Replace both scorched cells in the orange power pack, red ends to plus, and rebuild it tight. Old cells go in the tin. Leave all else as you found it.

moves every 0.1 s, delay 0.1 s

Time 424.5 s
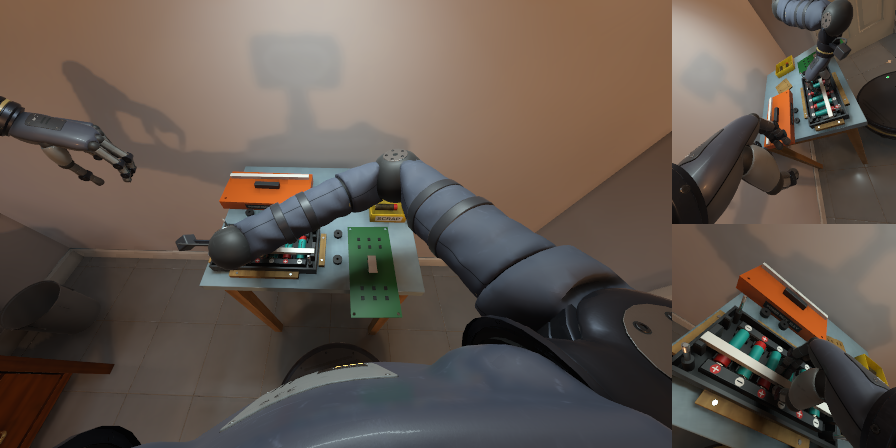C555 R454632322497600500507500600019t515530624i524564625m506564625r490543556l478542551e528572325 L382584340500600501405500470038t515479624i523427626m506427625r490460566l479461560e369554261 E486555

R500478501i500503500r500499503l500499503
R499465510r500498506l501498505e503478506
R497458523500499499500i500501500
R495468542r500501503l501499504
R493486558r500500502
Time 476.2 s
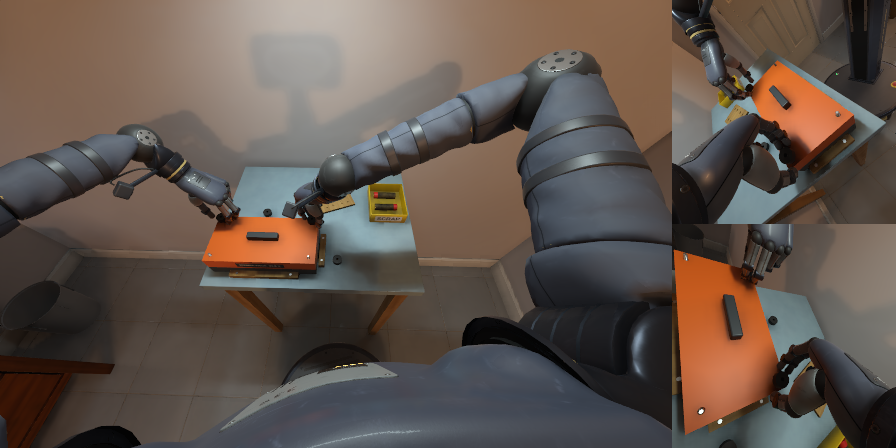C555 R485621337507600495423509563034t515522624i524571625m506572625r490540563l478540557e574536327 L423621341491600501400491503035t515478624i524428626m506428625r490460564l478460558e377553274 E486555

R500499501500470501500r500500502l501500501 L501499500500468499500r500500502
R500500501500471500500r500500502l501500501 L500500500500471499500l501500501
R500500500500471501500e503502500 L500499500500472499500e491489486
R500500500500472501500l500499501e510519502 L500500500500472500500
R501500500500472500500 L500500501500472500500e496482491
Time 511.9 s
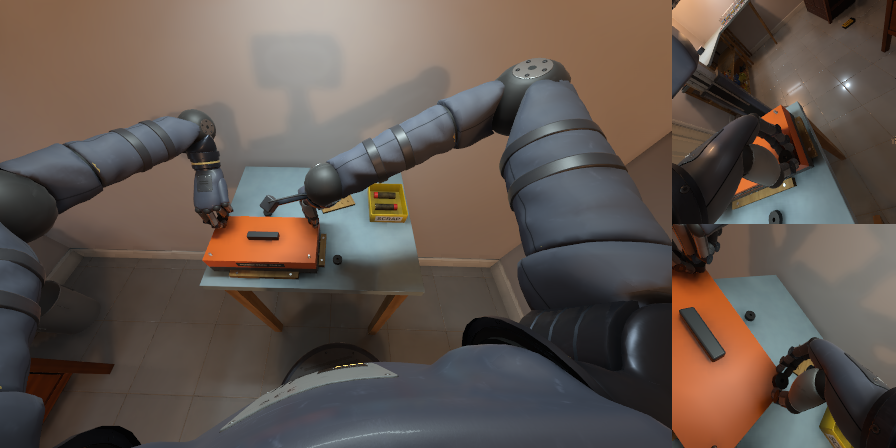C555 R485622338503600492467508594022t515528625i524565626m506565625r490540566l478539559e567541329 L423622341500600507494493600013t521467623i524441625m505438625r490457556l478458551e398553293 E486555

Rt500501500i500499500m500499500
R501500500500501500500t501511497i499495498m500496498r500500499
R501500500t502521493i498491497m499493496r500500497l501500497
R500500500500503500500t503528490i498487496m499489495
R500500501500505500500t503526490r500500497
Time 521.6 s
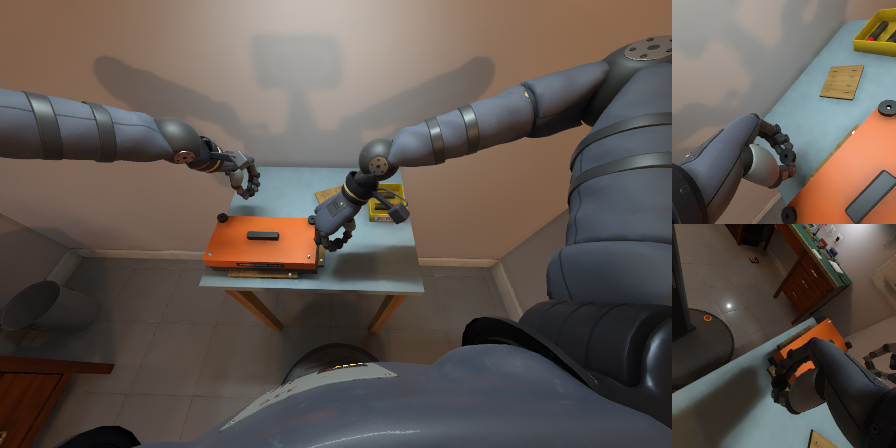C555 R501615317507600504412508453017t515528624i524560626m506561625r490543556l478542551e589534320 L443608350498600492479492403017t515470625i524438626m505438625r490457556l478458551e393516279 E486555

R496481498500464500500 L484498471499459500500e473523487
R494481498500456500500 L480500464499450500500e473532489
R489487497500451500500m500493497 L477500460500445500500e485521494
R484493495500448500500 L476500458500443500500e497505499
R481497493500447500500 L476500456499442501500e501499502
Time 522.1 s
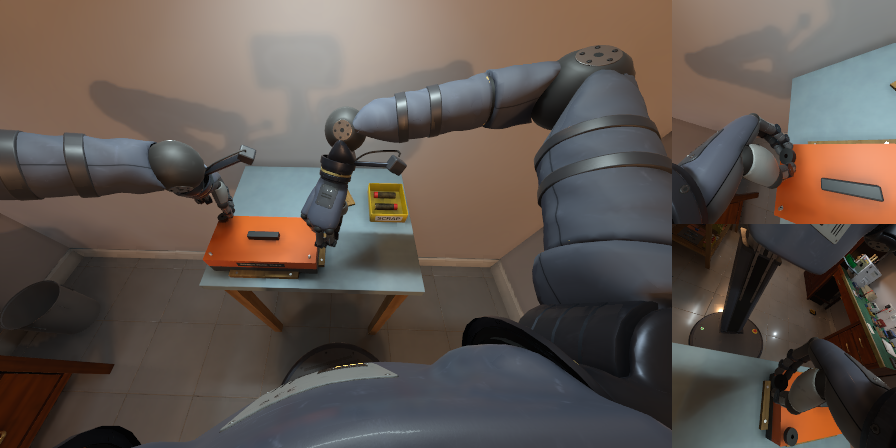C555 R497607315502600508475508404017t515528624i523559625m506561625r490543556l478542551e573537327 L433607331506600494564492423017t515469624i524438626m505438625r490457556l478458551e383525274 E486555

R480500493500448500500 L477500457499443501500e502499503
R480501494500449499500 L481501463499451501500e501500502
R480501494500450499500 L485501471499463500500e499501499
R483500495500458500500 L492501483498479500500
R487499496500468500500
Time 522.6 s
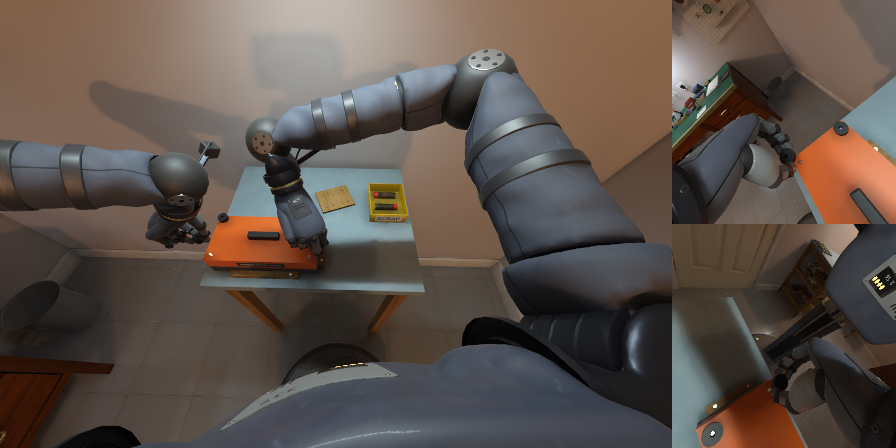C555 R486607312495600506561507421017t515528624i523559625m506561625r490543556l478542551e545539330 L423607315508600500599492489017t515469624i524438626m505438625r490457556l478458551e383526274 E486555

R494500498500482500500 L501500499499499500500t502485496i498510497m500506498
Lt502488497i499509497m501505498
R501500500
L501500500
R500501499 Li498508498
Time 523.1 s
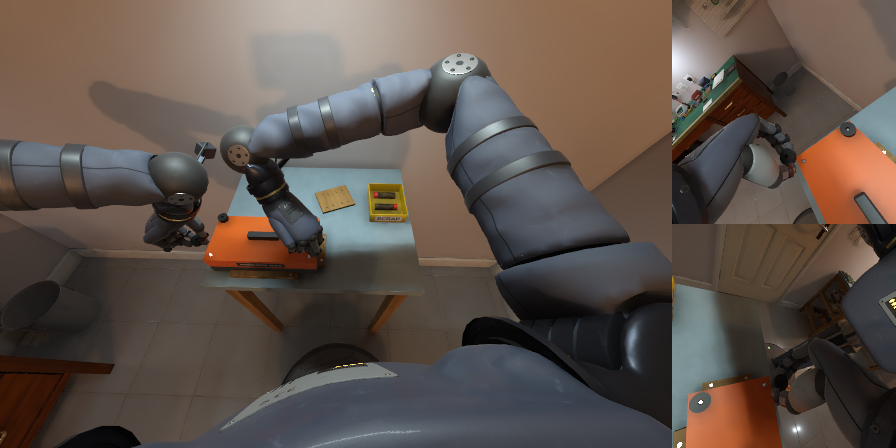C555 R484607312495600505573507432017t515528624i523559625m506561625r490543556l478542551e541539329 L423607315508600499599492490018t515470625i525439625m506438625r490457556l478458551e383526274 E486555

R502505499 L500505500
R504510499 L500511500
R503518499e501507501 L501518500
R501523499e499509501 L501523500
R500520500e496508500 L500520500
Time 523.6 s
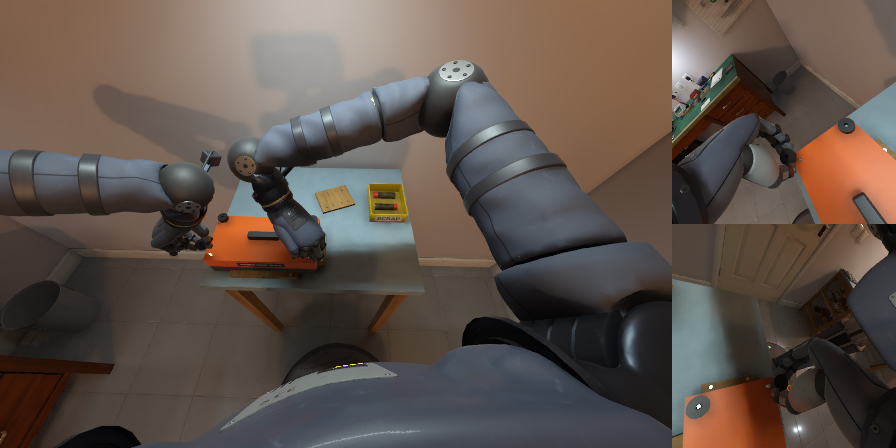C555 R485615311495600505572507432017t515528624i523559625m506561625r490543556l478542551e540543330 L423615315508600499599492490018t515470625i525438626m507437625r490457556l478458551e383529277 E486555

R500514500e497506500 L499514500
R500507500e499504500 L500508499
R500504500e499502500 L501504500
Re500501500 L501502501
R500501501
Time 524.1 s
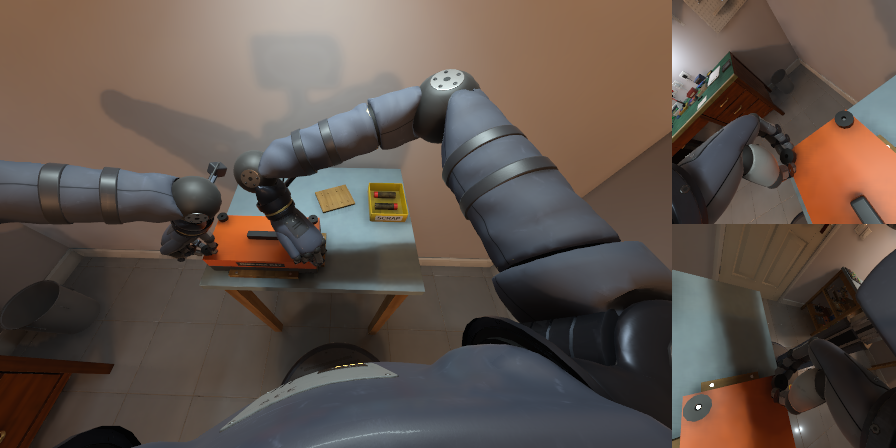C555 R485618311495600505573507432017t515528624i523559625m506561625r490543556l478542551e540544330 L423619315508600499599492490018t515470625i525438626m507437625r490457556l478458551e384532278 E486555

L499501500t503487496m499505498
R499500500
R499500499 L499501498
R500500498
R501500498 L501500498
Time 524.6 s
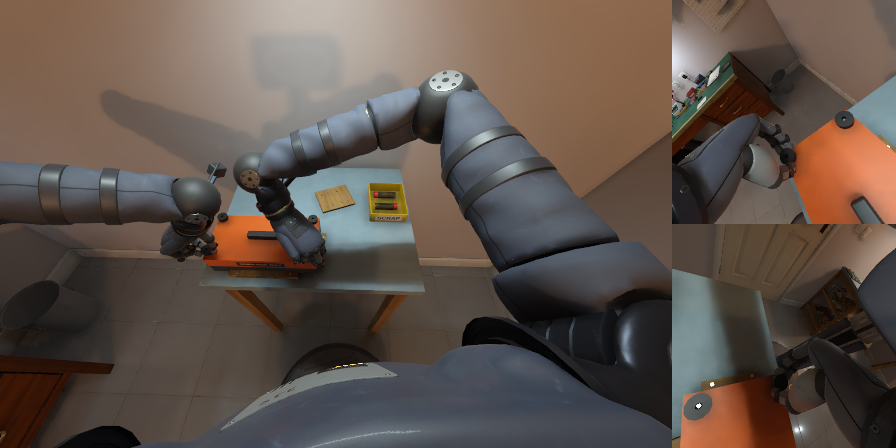C555 R485619311495600505573507432017t515528624i523559625m506561625r490543556l478542551e540544330 L423619315508600499599492490017t515470624i525438626m506438625r490457556l478458551e384532278 E486555

R502500499 L502500499t502487497
R502500500 L502500500
R502500501 L502500502
R501500501 L501500502
R500501502 L500500502
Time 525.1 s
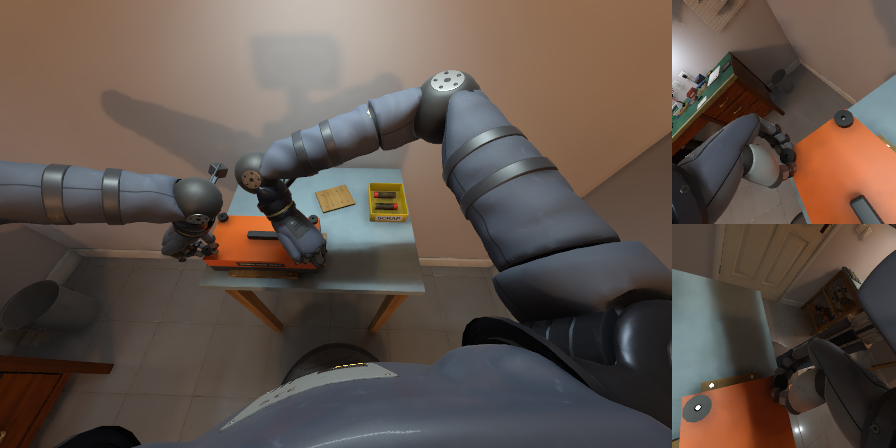C555 R485619311495600505573507432017t515528624i523559625m506561625r490543556l478542551e540544330 L424619315508600499599492490017t515470625i525438626m506438625r490457556l478458551e384532278 E486555

R500501501 L500501500
R500502499
Rt501515496i499492498m500495498 L500501499
hold
Rm500494498
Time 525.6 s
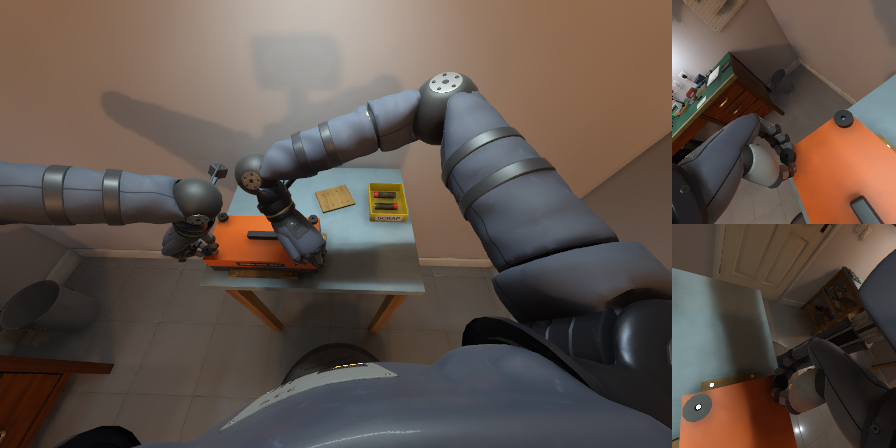C555 R485619311495600505573507432017t514528624i524559626m506561625r490543556l478542551e540545330 L423620315508600499599492490017t515470625i525438626m505438625r490457556l478458551e384532278 E486555

Rt502515496 L500500500
hold
hold
R500501500 L500501500
R500501500501501500500 L500501500500501500500
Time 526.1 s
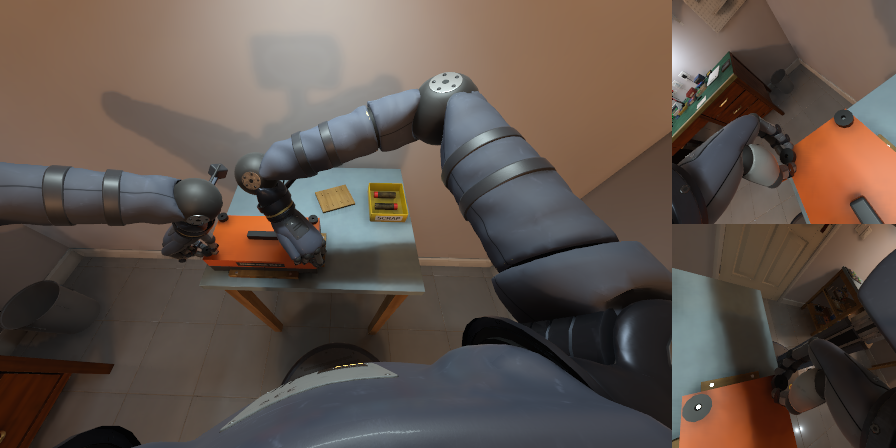C555 R485620311495600505573507432017t514528624i524559626m506561626r490543556l478542551e540545330 L423620315508600499599492490017t515470625i525438626m505438625r490457556l478458551e384532278 E486555

R499501500501503500500 L500501500500503500500e496505498
R499501500500510500500 L500500500500510500500t502486496i498509497e492509494
R499501500500520501500 L500500501500519500500t502487496m501504499
R499501500500536501500t504517496i498491497m500493497 L501500501500536500500e483507480
R499501501500551501500t504517495i498491496 L501500501500551499500i498508497
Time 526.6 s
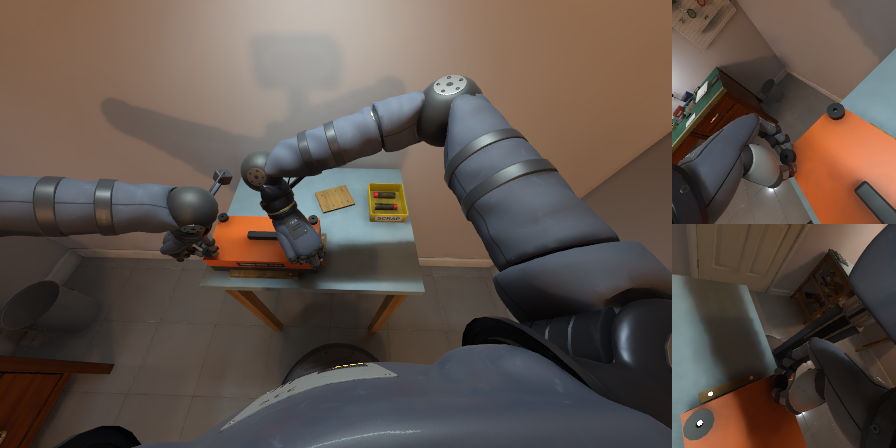C555 R485620311496600507548508413017t514528624i524559626m506561625r490543556l478542551e545546331 L423621315507600497591492460017t515470625i525439626m506437625r490457556l478458551e379536273 E486555

R498501501500558500500e540500502 L501500501500557499500e468514453
R498501501500559501500m500492496 L501500500500558500500t502485496i498509497m500505498
R499500502500557501500e542490497 L501500500500557500500t502484496i498510497m500506498
R500500502500555501500 L502500500500555500500t502482494i498511496m500507497e484500457
R500500502500549500500 L501500500501548499500
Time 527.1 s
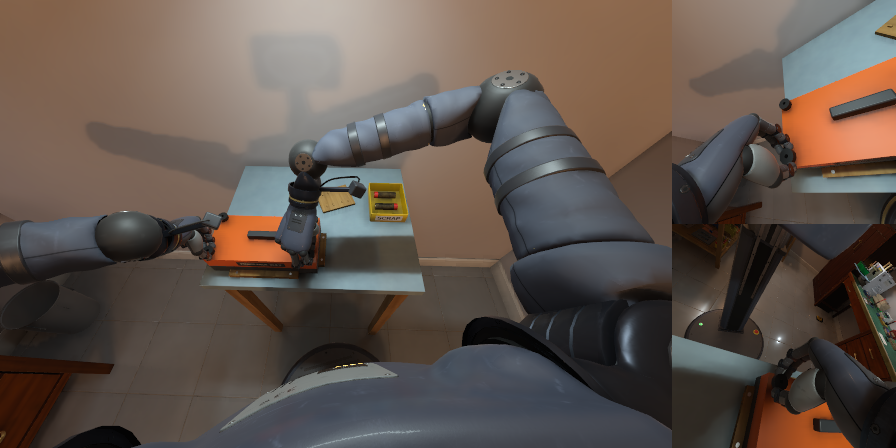C555 R484620311505600507448508415017t515528624i524559625m507561625r490543556l478542551e565543330 L423620315500600492510492401017t516470625i525438626m506438625r490457556l478458551e365539249 E486555

R501500502500542501500 L501500499500541499500e496494481
R501500501501538501500 L501500499500538500500
R501500501500531501500 L501500500500531500500
R501500501500521500500 L501500500500520500500
R501500500500514500500e492476495 L501500500500514500500t501485496i497510497m500505498
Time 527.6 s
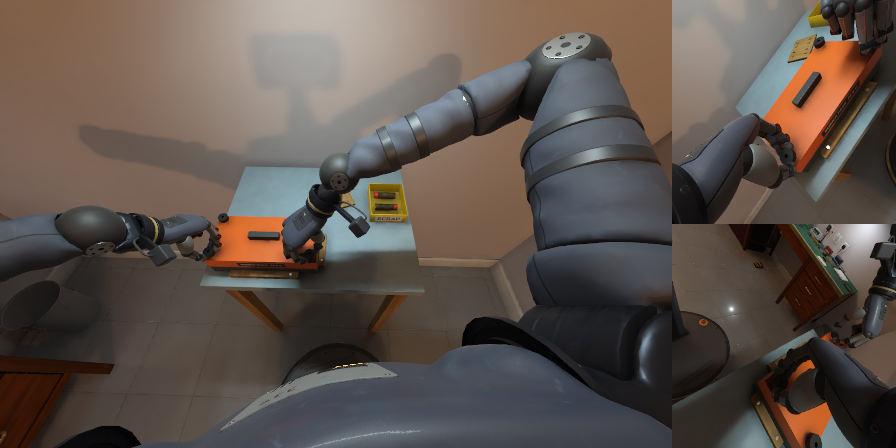C555 R484620312507600503408508461017t515528624i524559625m507562625r490543556l478542551e571532327 L423621315496600493452492413017t516470624i525439625m506438625r490457556l478458551e364537244 E486555

R501500500501512500500 L500500500500512500500t501488497i497508498m500504499
R501500501501512500500 L500500500500512500500
R501500500500512500500e483474493 L500500500500512500500e500505499
R501500500500512500500 L500500500500512500500t501485496i498510497m500505498
R501501501501512499500e475470489 L500500500500512500500t500487496i499509497m500504498e498510499
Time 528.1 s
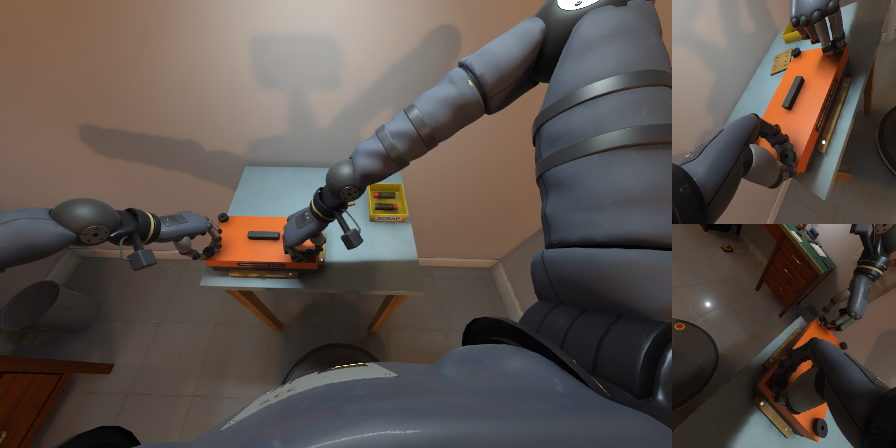C555 R484620311507600501402507483017t514528624i524559625m507562625r490543556l478542551e562517323 L423621315495600494433492426018t516470625i524438626m506438625r490457556l478458551e364538244 E486555

R501501500500511499500e483481492 L500500500500512500500
R501500499499511499500 L500500500500512500500e499510501
R502501499499519499500 L501500500500520501500t500487496m500505498e499516503
R502501500500531500500t505517495i498490497 L501500500500531501500t501485496i497510497m500506498e500523508
R502500501501539500500 L500500499500538500500t501483495i497511497e501526512
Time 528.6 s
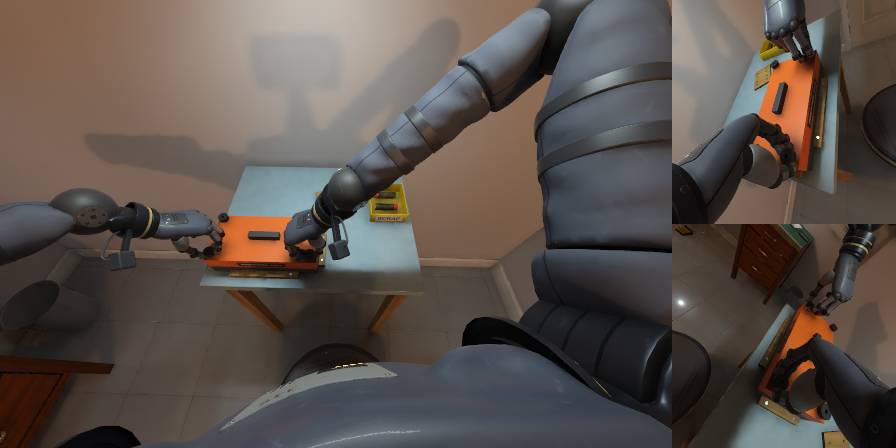C555 R484620311508600498402508516017t514529624i524559625m507562625r490543556l478542551e568523325 L423620315493600496412492454017t516470624i525438626m506438625r490457556l478458551e363545245 E486555

R501501501501546500500 L500500499500545500500t501482495m500506498
R501501500501554500500 L499500499500553500500t501483495
R501500500500559500500e467526510 L500500499500558500500t501486496i498511496m500506498
R501501500500560500500 L500500499500560500500t501489497i498510497m500505498
R501501499500559499500e450519504 L499500499501560500500t501487496
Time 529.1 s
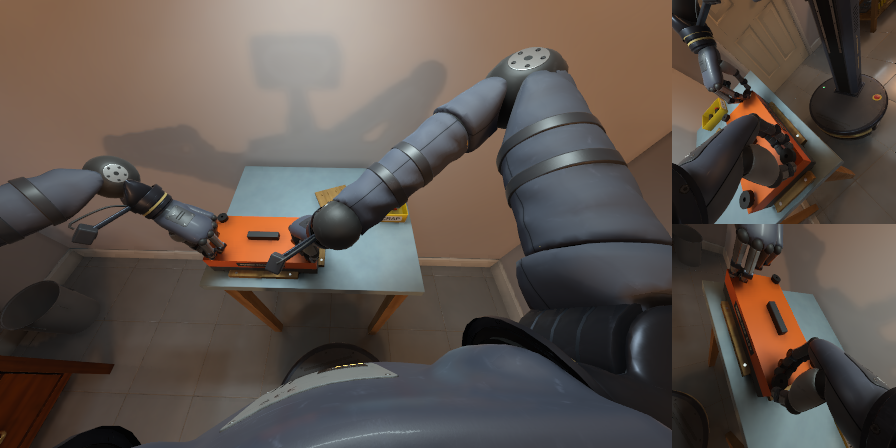C555 R484620312502600493459508591017t515529624i524559625m507562625r490543556l478542551e559540330 L423621314494600503412493547017t515470625i524438626m506437625r490457556l478458551e370552262 E486555

R501500499500559499500 L499500499501559500500t501484496i498510497m500506498
R501500498500560499500e457521499 L499500500500559501500t501486496i498509497m500505498e523492533
R500500498500559499500 L499500500500558501500t501488496
R500500498500542499500 L499500500500541501500t501486496e515491519
R500500498499518499500 L499500500500518500500t501484496i498510497m500506498
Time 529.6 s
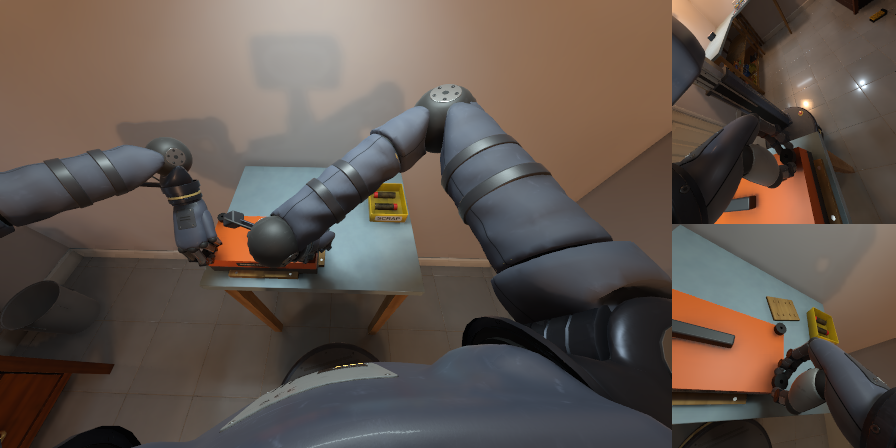C555 R484620312495600494555507583017t515529624i524559625m507562625r490543556l478542551e540551330 L423621314500600508492492599017t515470625i524438626m506438625r490457556l478458551e380549277 E486555

R500500498499504499500 Lt501484495
Lt501486496m500505498
Rt504515496m499493497 Lt501489497i498508498m500504499
Rt502507499i499495499m500497499 L500500499500499501500t500495499i499504499m500502499
R500500499499498500500t500499500i500501500m500501500 L500500500500498501500t500501500i500499500m500499500
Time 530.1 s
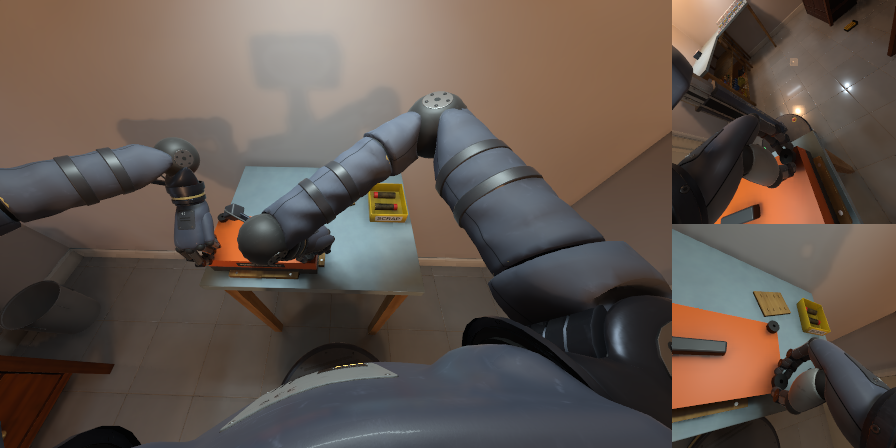C555 R484620312495600494558507581018t516528624i525560626m506562625r490543556l478542551e539551330 L423621315500600508495492600018t515470625i524438626m505437625r490457556l478458551e380549278 E486555

R499500499499492500500t500498500i500502500m500502500 L500500500500492500500t500501500i500498500m500498500
R499500499500484500500t500497500i500503500m500503500 L500500500500484499500t500502500i500497500m500497500
R499500500500469500500t500496500i500503500m500503500e514485502 L500500500501469500500t501504500i500496500m500496500
R500500500500453500500t500494500i500510499m500507500r500499502l500499501 L501499500501453500500t501507499i500491499m500493500r500501502l500501501
R500500500500444500500t499497500i499508499r500498506l501497503e537479502 L501499500500444500500i499493499m501495500r500502506l501502505e480502470
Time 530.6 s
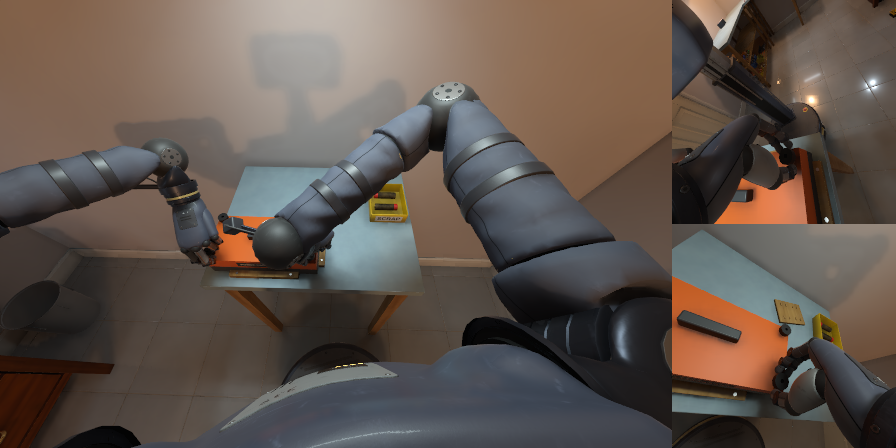C555 R484621312499600492515508599029t516523624i525566626m507567625r490542556l478542551e546546330 L423621315496600507452492587029t515475625i525432626m505431625r490457556l478458551e376550272 E486555

R500500499500441500500r500499504l501497504 L501500499500441500500t500503500i499496500r500501504l500501504
R500499499500441500500i499501500r500498504l501499506e548481497 L501500500500441500500r500503504l501502504e479499460
R500499499500441500500r500499505l500500505 L500500500500441499500i500501500r500502504l501502503
R500499500500444500500e541480492 L500499500501444499500t500499500l501501503
R501500500499447500500r500501503l500500502 L500500500501447500500
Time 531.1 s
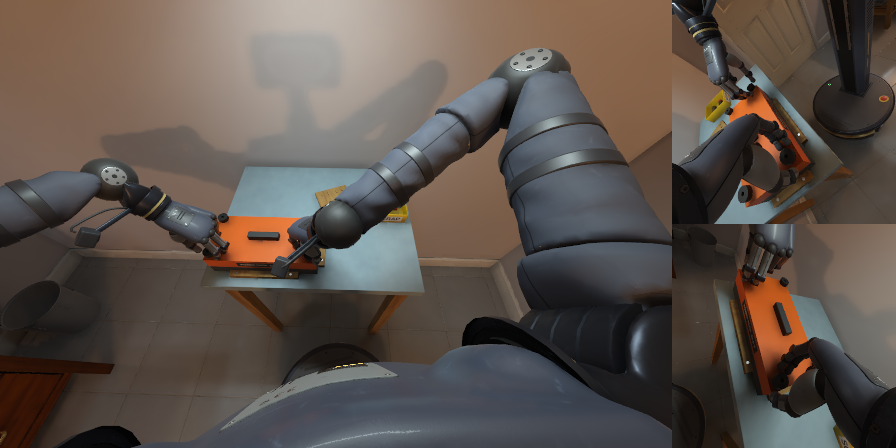C555 R484621311507600496420508559034t515522624i524571625m506571625r490540564l478539558e568536328 L423621315492600499400492498035t515478625i524428625m506429625r490460564l479462558e365550252 E486555

R500499500499455501500e510471491 L501499501501455500500r500500502e492493472
R499499501499470501500r500500501 L501499500501469499500l500500501
R500499501500481501500 L500500500500480499500
R500500500500484500500 L499501500500484500500r500499501
R500500500499484500500 L500500500500485500500
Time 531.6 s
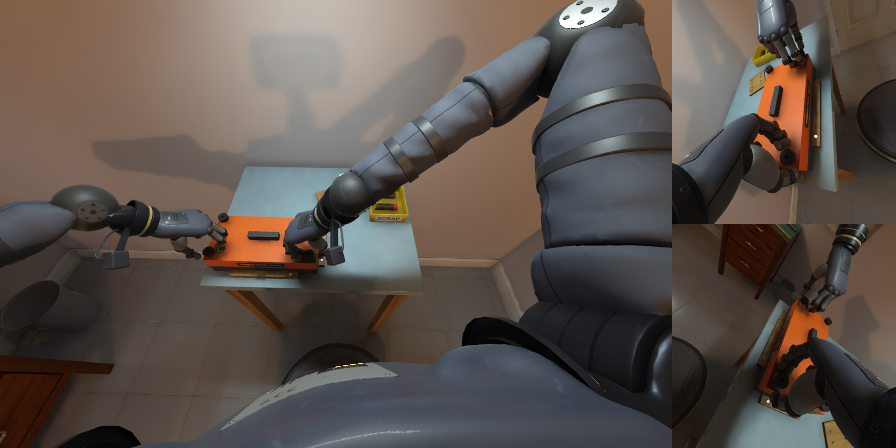C555 R484620311508600500401508507034t515522624i524571625m506571625r490540566l478539559e568523325 L423621315494600496417492445034t515478625i524429625m506429625r490460566l479461559e363548243 E486555

R500500500499484500500 L501500500500485500500
R500500501500485500500e481479493 L500500500500484500500
R499500501501485500500 L499499500500484500500
R499500500501480500500e527540513 L500499500500479500500
R501500499500473500500e536561516 L501500501500474500500
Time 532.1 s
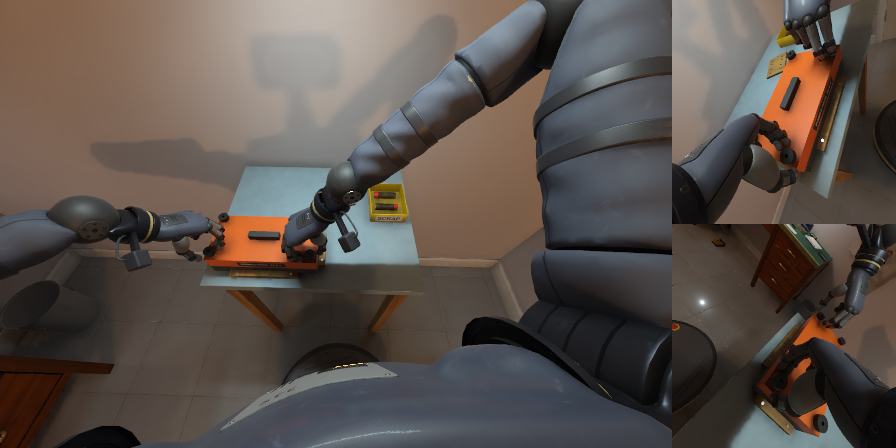C555 R484620312508600503403509476034t515522624i524571625m506571625r490540566l478539559e566522325 L423620315495600494439493421034t515478625i524429625m506429625r490460566l479461559e362548240 E486555

R503500500499470500500e528563512 L502500501500471500500
R502500500499469500500e514556508 L500500500500470500500
R500500499500465500500e499544506 L498500499500465500500
R500501499501460500500 L498501499499460500500
R500501500500455500500 L500501500500455500500
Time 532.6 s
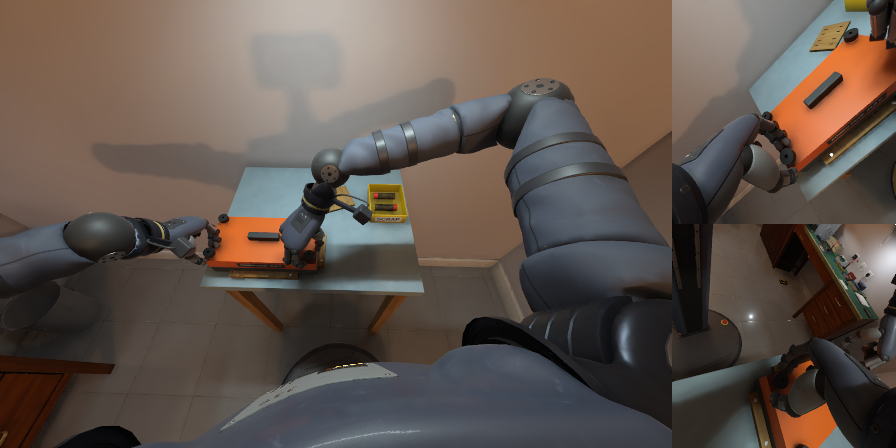C555 R484621311505600506436508424034t515522624i524571625m506571625r490540566l478539559e570549329 L423621315500600492495492400034t515478625i524429625m506429625r490460566l479461559e363550243 E486555

R500500501500449500500e464512506 L500500501500448500500
R501500500500443500500e457504505 L500500501500443500500
R501500500500441500500 L499500500500441500500
R500500500500441500500e456498500 L499499500499441501500e523505549
R501500500501441499500 L500500499499441501500
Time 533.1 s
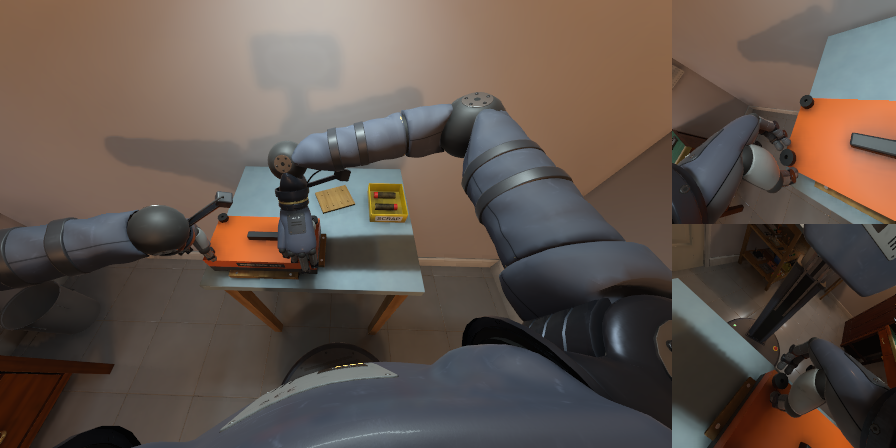C555 R484620311497600507532507406034t515522624i524571625m506571625r490540566l478539559e550552331 L423621315507600496583492445034t515478625i524429625m506429625r490460566l479461559e372553265 E486555

R501500501501448499500 L501499499499448501500e523504535
R500500501501470500500 L501500499499470500500
L501500500499490500500
L501500499
hold
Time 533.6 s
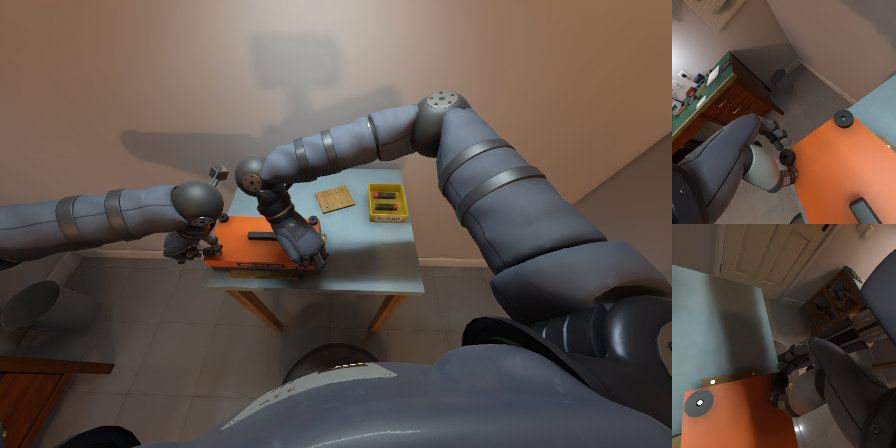C555 R484621312494600505573508432034t515522624i524571625m506571625r490540566l478539559e541551330 L423621315508600499599492491034t515478625i524429625m506429625r490460566l479461559e377555274 E486555

hold
Rt500502500i500499500m500498500 Lt500498500i500502500m500501500
Rt500505500i500496500m500495500 Lt500495500i500505500m500505500
Rt500505500m500495500 Lt500495500i500505500
Rt500505500i500496500m500495500 Lt500495500i500505500m500505500
R500500500500501500500t500504500i500496500m500495500 L500500500500501500500t500495500i500505500m500505500
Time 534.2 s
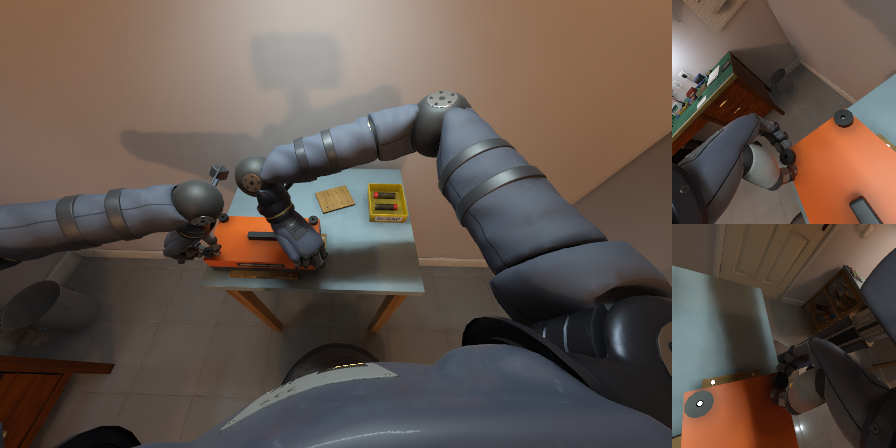C555 R484621312494600506572508432024t515527624i524567625m506566625r490540566l478539559e541551330 L423621315508600499599492490024t515472625i524434625m506434625r490460566l479461559e377555274 E486555

Rt500504500i500496500m500495500 Lt500495500i500505500m500505500
Rt500499500i500496500m500500499 Lt500501500i500505500m500501500
R500500500500501500500t500501499i500501500m500499499 L500500500500501500500t500495499i500502499m500502499
R500500500500503500500t501509498i499497499m500495498r500500499 L500501500500503500500t501487496i499505498m500506497r500500498l500499499
R500500500500505500500t501515496i499494498m499492498r500500497l501500497 L500500500500505500500t502479493i498508497m499509496r500500497l501500497
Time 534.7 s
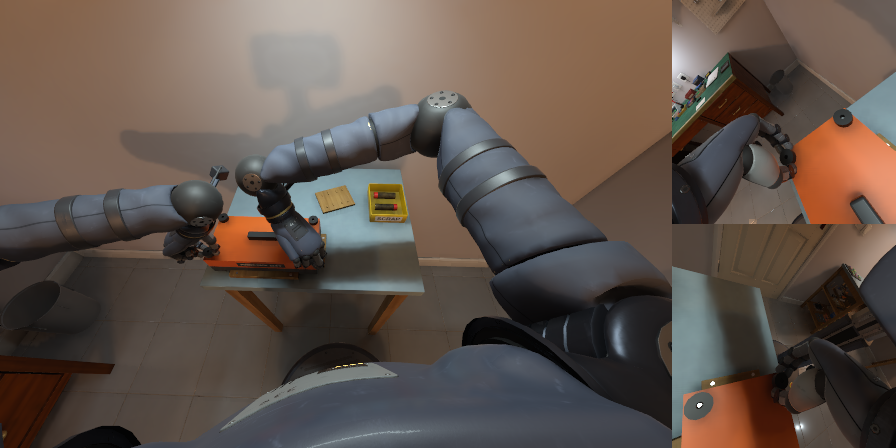C555 R484621311494600506570508430020t515529624i524565625m507564625r490540566l478539559e541551330 L423621315508600499599492487019t515471625i524438625m506436625r490460566l478461559e377555273 E486555

R500499500500513500500t501510498i499495499m499494499 L500500500500513500500r500500497l501499497
R500499499500524500500t501511497i499495499m500494498r500500497e513502503 L500500500500523500500t501482494r500500497
R500500499500538500500t502513496i499494498m500493497r500500497l501501498 L500500500500538500500t500480493i499510497m500509497r500500497l501499498e484490478
R500500499500551500500t502514496l501501498e535500503 L500500500500551500500t500479493r500500497l500500498
R500500500500557500500t502515496i499493498m500492497r500500497l500500498 L500500500500557500500r500500497l500500498
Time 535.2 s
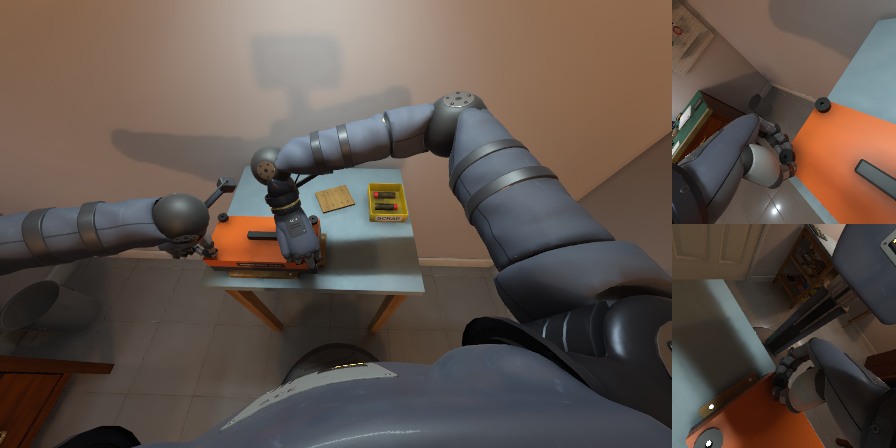C555 R484620311499600508522508403018t514530624i523563625m506563625r490540561l479540555e551552331 L423620315506600494577492437017t516470624i524438625m506437625r490460561l479460555e371551264 E486555

R500500500500557501500t502518495i499493498m500492497l500500498e544499500 L500500500500558499500m500509496r500500497l500500498
R500500500500555501500t503520494i499492498m500490496r500501497l500500498 L500500500500556499500
R500500500500554500500t503520493i499491497m499490496l500501498e538488494 L500500500501554499500r500499498l500499498e488492459
R500500500500549500500r500501498l500501498 L500500500501548499500
R500500500500542501500r500501498e521476494 L500500500501542499500
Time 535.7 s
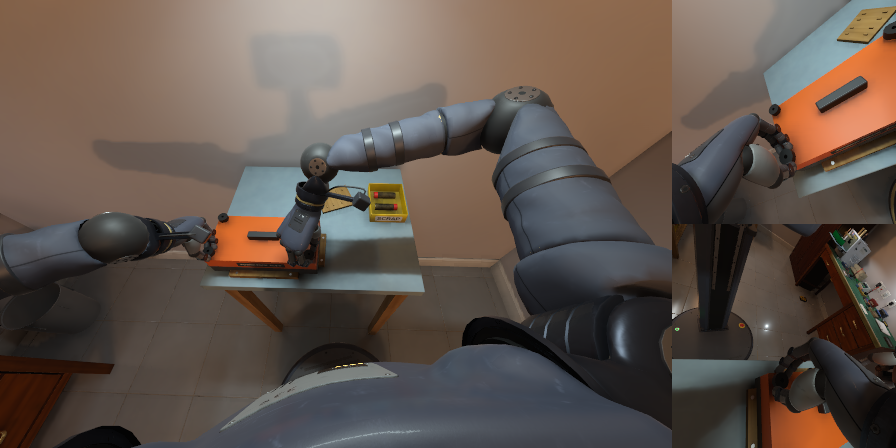C555 R484621312506600506430509429017t514531624i524563625m506563625r490541557l478541552e571548329 L423621315499600492488492401017t516470624i524438625m506437625r490459557l479459552e363548243 E486555

R500500501500539501500 L500500500500539499500t500479493r499499499l500499499
R500499501500536500500t503518494i499492498r500501499l500501499 L500500500500536499500e500493497
R500499500500532500500t503515495i499493498m500491496r499502499 L500500500500533500500
R500500500500531500500t502513496i498494498m500492497e503489498 L500500500500531500500r500499499
R500500500500531500500 L500500500500531500500e501505507
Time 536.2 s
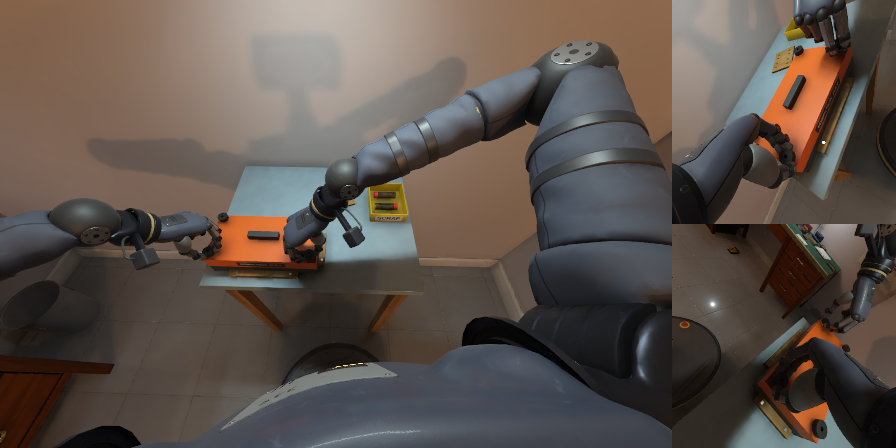C555 R484621312508600501401508486017t515531624i524564625m506563625r490543556l478542551e575536327 L423621315495600494431492428017t516469624i524438625m506437625r490458556l478458551e363545242 E486555

R501500500500533500500t502514496i499493498 L500500500501533500500
R500500500500535499500t502516495i499492498m500491496 L500500500500536500500
R500500501500537500500t502519493i499490497m500489495 L500500500500537500500
R500500501500544500500 L500500500500543500500
R501500501500551500500t502519494m500490496 L500500500500551500500
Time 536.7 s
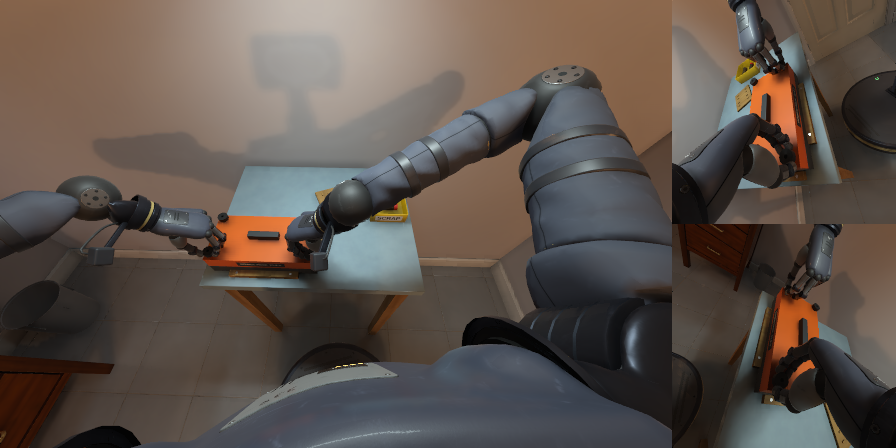C555 R484620312507600496414508551017t515531624i524563625m506563625r490543555l478542551e575545328 L423620315492600499401492488017t516469624i524438625m506437625r490457556l478458551e364549250 E486555

R500500501500556500500t502518494i498491497e461519509 L500500500500556500500e516503540
R500500501500558499500t502519494 L500500500500558501500
R501500500501558499500e448518505 L500500500500559501500e520501541
R501500500500558499500t503520493e446505501 L500500500499559501500e522497538
R501500500500559499500e449496498 L500500500499559501500
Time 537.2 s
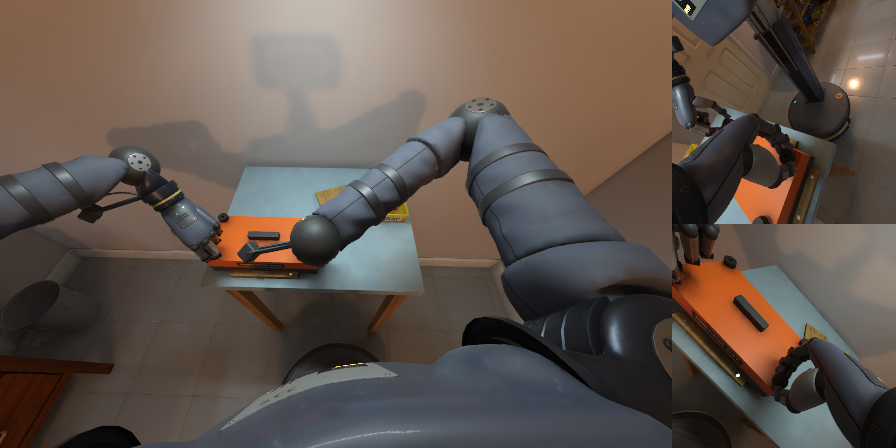C555 R484621311499600492502508600017t514531624i524563625m507563625r490543555l478542551e552554331 L423621315496600507441492580017t516469624i524438625m506437625r490457556l478458551e375550270 E486555

R501500500500558499500e456491496 L500500500500558501500t499479493m500509497
R501499500500541499500e472491497 L500500500500541501500
R501499500500518499500 L501500500500518501500
L501500500500505501500
Rt503516495i499493498m499491496
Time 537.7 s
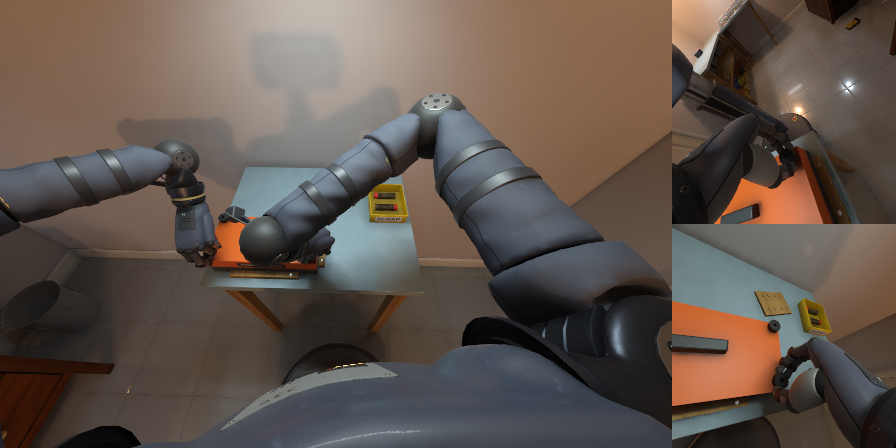C555 R484621312495600494557507582017t515531624i524563625m507563625r490543555l478542551e539552330 L423621315500600508495492600017t515469624i524438625m507437625r490457556l478458551e381549278 E486555

Rt503513496i499494499m499492497
hold
Rt502514496m500493497
R501499500
R501499500500501500500
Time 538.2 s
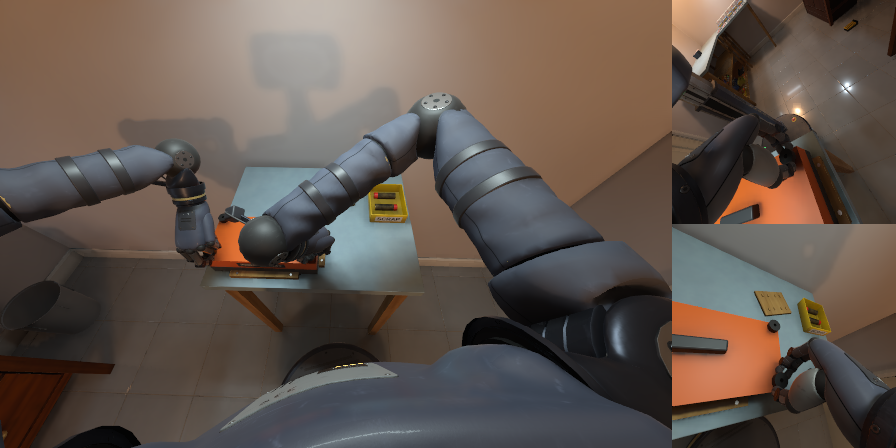C555 R484621312495600494557508582018t516530624i524563625m506562625r490543555l478542551e539552330 L423621315500600508496492600017t515469624i524438625m507436625r490457556l478458551e381549278 E486555

hold
hold
R501499500500499500500t501509498i499496499m500495498 L501500499500499500500t500486496i499506498m500507498
R501499500500497500500t500502500i500499500m500499500 L501500499500497500500t500497499i500502499m500502499
R500499500500490500500t500499500i500501500m500501500 L501500500500490500500t500501500i500499500m500499500
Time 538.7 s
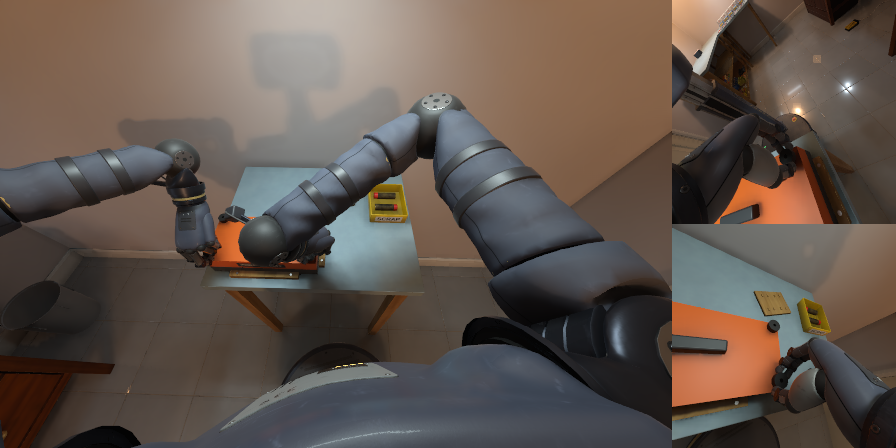C555 R484621311496600494556507582019t516529625i524564625m506562625r490543555l478542551e539551330 L423621315500600508494492600018t515470624i524438625m507436625r490457556l478458551e381549277 E486555

R500499500500480500500t500498500i500503500m500503500 L501500500500480501500t500502500i500497500m500497500
R500500500499464500500t500497500i500504500m500504500e518484502 L501500500500464501500t500503500i500496500m500496500
R500500500499449500500t500495500i500505500m500506500r500499501l500500501 L501500500500449500500t500505500i500494500m500495500r500500501l500500501
R499499500500442500500i500505500m500506500r500498504l500498504e539478501 L500499500501443499500t500506500i499493500m500495500r500500503l500501504e478502467
R500499499500441500500t499497500l500499503 L500499500501442500500t500504500r500501503l500501503
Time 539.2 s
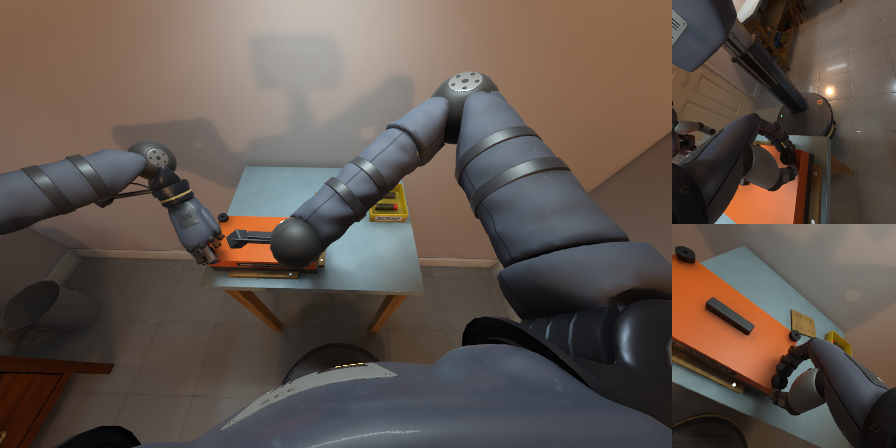C555 R484621312501600492487508599031t516524625i524570626m506570625r490542557l478541552e551543330 L423621315494600506429492570031t515476625i524431625m507430625r490458557l478459552e373550268 E486555

R500500498500441500500r500499506l501499504e548482496 L500500500500441500500r500502506l501502505e479498460
R500500499500442501500r500499505 L500500500500441500500l500500503
R500500500500445501500r500500504l501498504e536479491 L500499501501444500500r500500504l500500503
R500500500499448500500r500500502 L500500500501448499500r500500502
R500499500499460500500r500500502l501499503 L500499500501460499500r500500502l501500501e493495474
